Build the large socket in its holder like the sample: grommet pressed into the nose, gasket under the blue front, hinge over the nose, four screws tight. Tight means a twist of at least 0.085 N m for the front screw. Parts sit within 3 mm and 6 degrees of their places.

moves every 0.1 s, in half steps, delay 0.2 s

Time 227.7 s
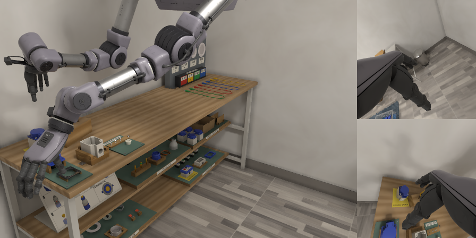C522 R364594534496600498457500590096t515488623i526605624m505606625r484606622l460602603e434563568 L413617425498600500555501583096t515512623i526395624m505394625r484394622l460398603e498538477

hold
B500505500
B500517500
B500533499
B500547499
B500557499
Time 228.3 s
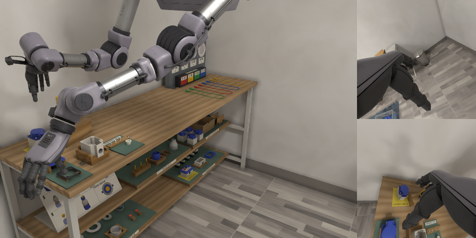C522 R368594531495600498457500590096t515488623i526605624m505606625r484606622l460602603e439563565 L418617422498600500556501583096t515512623i526395624m505394625r484394622l460398603e503538473

B500559499
B501554499
B501545499
B500531500
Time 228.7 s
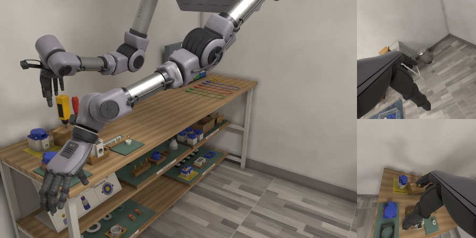C522 R388594518496600498457500590096t515488623i526605624m505606625r484606622l460602603e458563552 L437617409499600500556501583096t515512623i526395624m505394625r484394622l460398603e522538460

B500513500
B500502497
B500498492
B499499485
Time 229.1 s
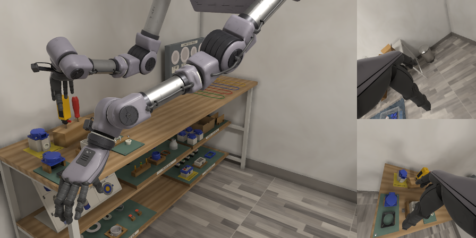C522 R394594514495600498457500590096t515488623i526605624m505606625r484606622l460602603e465563547 L443617405498600500556501583096t515512623i526395624m505394625r484394622l460398603e528538455

B498500479
B498501473
B498501467
B498501460
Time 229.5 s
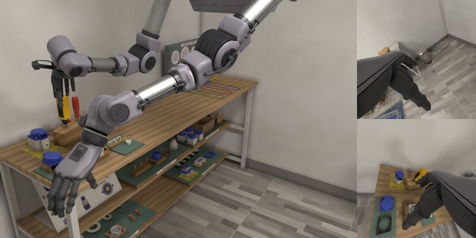C522 R394594523495600498462500593096t515488623i526605624m505606625r484606622l460602603e466563552 L437617411498600500560501580096t515512623i526395624m505394625r484394622l460398603e525538457

B497501454
B497501450
B496502446
B496502441
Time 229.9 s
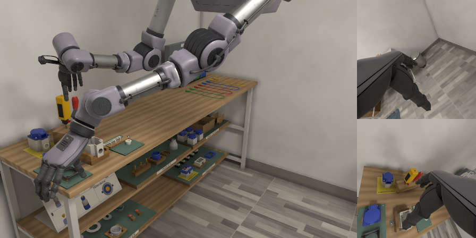C522 R395594543495600498474500597096t515488623i526605624m505606625r484606622l460602603e471563563 L424617426498600500570501571096t515512623i526395624m505394625r484394622l460398603e517538461

B496502434
B496501431
B496502427
B495502424
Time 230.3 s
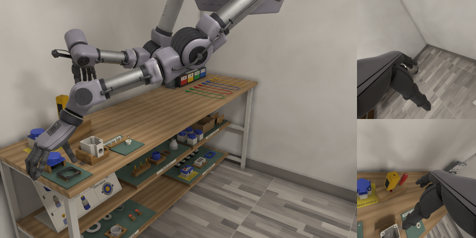C522 R402594570495600499492500600096t515488623i526605624m505606625r484606622l460602603e480563576 L409617451498600500582501558096t515512623i526395624m505394625r484394622l460398603e507538468

B495502421
B495502419
B495502415
B495502412
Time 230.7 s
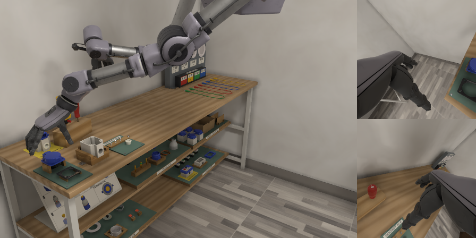C522 R417594602495600500515500599096t515488623i526605624m505606625r484606622l460602603e494563591 L397617484499600501592501538096t515512623i526395624m505394625r484394622l460398603e496538479

B495502410
B495502411
B494502410
B494502408
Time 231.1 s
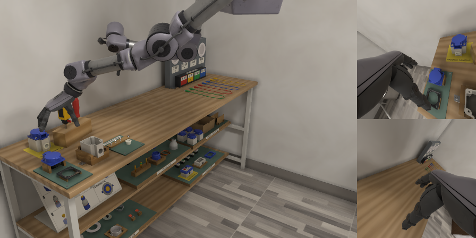C522 R441594633495600501539501592096t515488623i526605624m505606625r484606622l460602603e514563603 L393617524499600501599501514096t515512623i526395624m505394625r484394622l460398603e487538494

B494502409
B495503410
B495503412
B495502411
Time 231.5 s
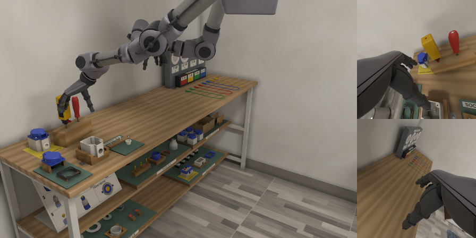C522 R474594658496600503561500579096t515488623i526605624m505606625r484606622l460602603e536563610 L399617565499600501599501488096t515512623i526395624m505394625r484394622l460398603e483538512

B495502414
B495502417
B495502420
B495502423
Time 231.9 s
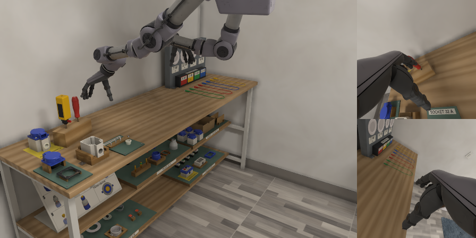C522 R511594673497600504579500561096t515488623i526605624m505606625r484606622l460602603e559563611 L415617601499600501593501463096t515512623i526395624m505394625r484394622l460398603e483538529

B495502425
B496501430
B496501433
B496501439
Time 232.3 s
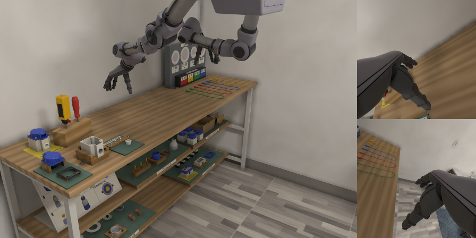C522 R544594678497600504590500543096t515488623i526605624m505606625r484606622l460602603e578563607 L435617628500600501583501444096t515512623i526395624m505394625r484394622l460398603e486538543

B496502443
B497501448
B497501454
B498501460
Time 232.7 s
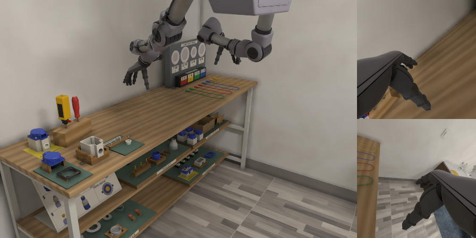C522 R571594677498600505596500528096t515488623i526605624m505606625r484606622l460602603e592563601 L455617646500600501573501431096t515512623i526395624m505394625r484394622l460398603e491538554

B498501465
B498501471
B498500477
B499500484
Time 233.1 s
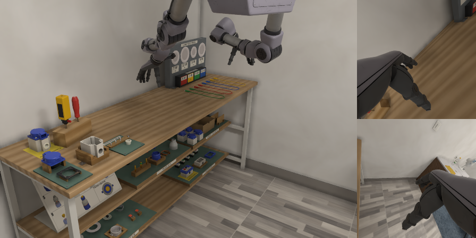C522 R587594674499600505598500517096t515488623i526605624m505606625r484606622l460602603e600563597 L469617655500600502565501424096t515512623i526395624m505394625r484394622l460398603e495538560

B500500490
hold
hold
hold
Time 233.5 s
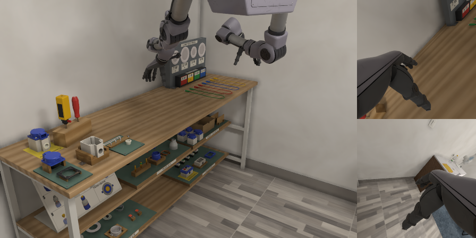C522 R592594673499600505599500514096t515488623i526605624m505606625r484606622l460602603e603563595 L473617658500600502563501422096t515512623i526395624m505394625r484394622l460398603e496538562

Lm500501500
Lm500515500r501508501l500501501
Lm500547485r503538496l504520506
Lm500555465r505562470l511551497
Li500501500m500542453r504553450l512561470
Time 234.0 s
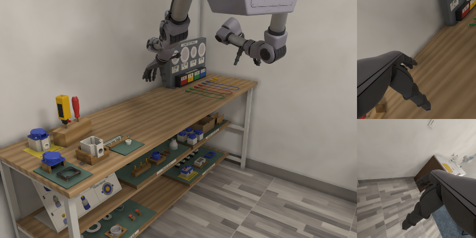C522 R592594673499600505599500514096t515488623i526605624m505606625r484606622l460602603e602563595 L473617658500600502563501422096t515512623i526395624m505403625r484399622l461399604e496538561

Lm500518464r502528454l508541452
Lr500505473l502515463
Li500499500
Lr500499495l500500495
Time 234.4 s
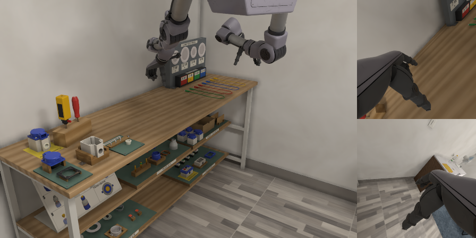C522 R592594673499600505599500514096t515488623i526605624m505606625r484606622l460602603e602563595 L473617658500600502563501422072t515512623i526396625m505456577r489461573l473464570e496538561

L492500501504498504500t500497501i499508501m500500499l500499496
L486498501506498506500t500493501i499512501
L488500499t500490501i499511500l500499499
Lt500489501i499509500
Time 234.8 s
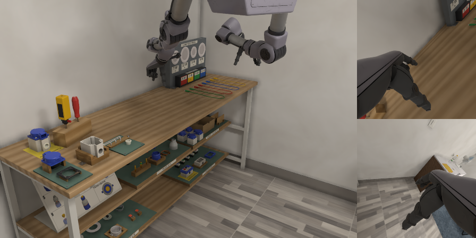C522 R592594673499600505599500514096t515488623i526605624m505606625r484606622l460602603e602563595 L472617658498600503563503423068t515511623i525400626m505457574r489460566l473463560e497539561

Lt500490500i499509500
Lt500490500i499510500
Lt500489500i499511500
Lt500489500i499511500
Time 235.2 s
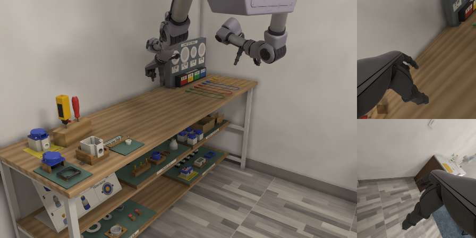C522 R592594673499600505599500514096t515488623i526605624m505606625r484606622l460602603e602563595 L471617658497600504563505423048t515498625i524413626m505456574r489460566l473462560e496539561

Lt500489500i500505500
Lt500491500i500505500
Lt500492499i499511498m500500499r500500499l500500499
Lt500504500i500501500m500500501r500501500l500501500
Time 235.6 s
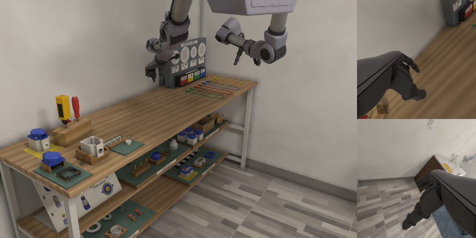C522 R592594673499600505599500514096t515488623i526605624m505606625r484606622l460602603e602563595 L471617658497600504563505423030t515484625i523424626m505456574r489460566l473462560e496539561

L498500500t500502500i500499500m500500501l500500501
L480502494504498506500t499500500r500500501l500500501
L455504489507494513500t500497500
L420508474511490519500m500500499
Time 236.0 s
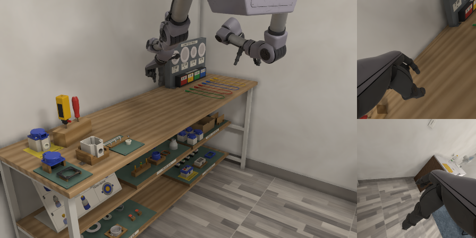C522 R592594673499600505599500514096t515488623i526605624m505606625r484606622l460602603e603563595 L471617658497600504563505423027t515484624i523427625m505457575r489461566l473463560e496540560

L388506463514490527500
L365504450517490535500
L356498439519490540500
L370492438517494537500
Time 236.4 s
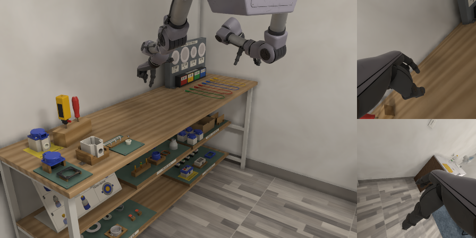C522 R592594673499600505599500514096t515488623i526605624m505606625r484606622l460602603e603563595 L452618653481597512566522428025t515481624i523427625m505456574r489460566l473463560e493546553

L386488439515498535500
L417488452512502529500
L443490464506502521500
L469492480503500512500
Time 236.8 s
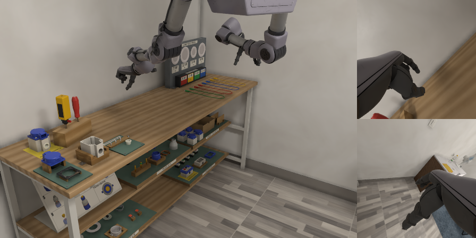C522 R592594673499600505599500514096t515488623i526605624m505606625r484606622l460602603e603563595 L426616641457588522560546434024t515481624i523427625m505456574r489460566l473463560e488552542

hold
hold
hold
hold
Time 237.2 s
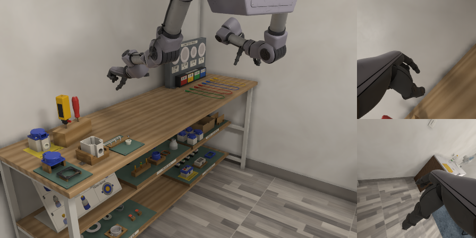C522 R592594673499600505599500514096t515488623i526605624m505606625r484606622l460602603e603563595 L420615637451584524556551434024t515481624i523427625m505456574r489460566l473463560e488554540

L500498500502502500500
L498494498504504504500
L494488494507506511500
L495478492511510517500
